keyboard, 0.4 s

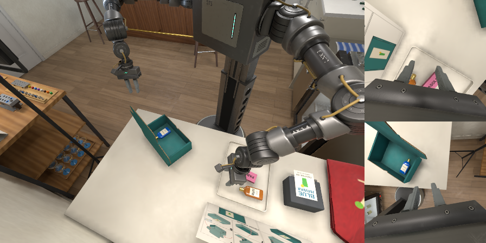R -306 604 668, 4 95 -30, -99 8 13, 30. L 137 748 245, -21 98 1, 6 0 100, 53. Base. Camera 852, -7 80 59, 100 8 0

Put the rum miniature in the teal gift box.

L> d82 f13 s34 e8
